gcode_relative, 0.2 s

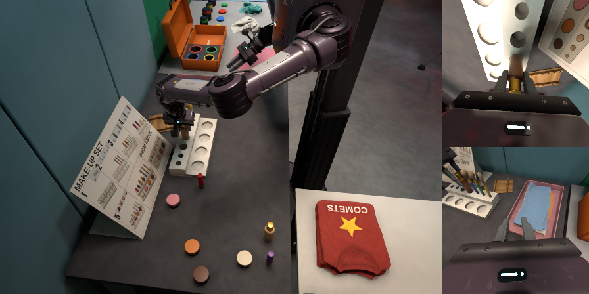R 258 -269 169, 81 14 -57, 17 -99 -1, 26. L 493 19 106, -10 -36 -93, 97 -26 -1, 31. Base. Camera 442 918 963, -7 -67 -74, -99 14 -3

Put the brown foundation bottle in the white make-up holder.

T2 G91 G1 X-0.5 Y-0.1 Z-3.1 A0.0 B0.0 C0.0 S27.8
